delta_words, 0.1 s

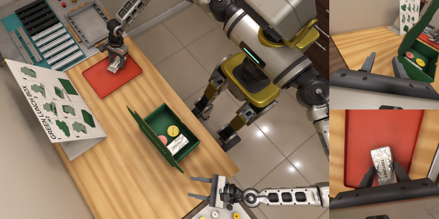R -245 1015 652, -14 96 -25, -87 0 50, 54. L 110 908 37, -91 37 18, 20 0 98, 48. Base. Camera 1038, 0 93 36, 100 0 0

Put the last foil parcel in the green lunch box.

R up 29 tipaway 0 close 2 L right 0 B500500500
